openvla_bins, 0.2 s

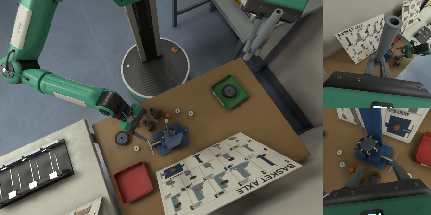R -52 94 735, 65 53 55, -49 84 -24, 79. L 223 -144 422, -26 87 42, -92 -36 18, 15. Base. Camera 812, -7 -29 -95

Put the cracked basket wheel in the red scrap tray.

158 126 128 128 134 148 182 128 128 128 128 128 128 17 128 128 128
